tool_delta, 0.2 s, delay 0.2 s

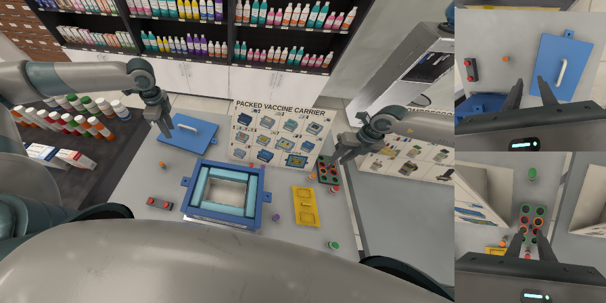R 492 598 326, 0 100 0, 98 0 -19, 34. L -254 516 429, 0 100 0, 2 0 100, 40. Base. Camera 695, 0 85 53, 100 0 0

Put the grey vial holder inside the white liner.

R500501543500500500500 L500500500500500500500 B500500500
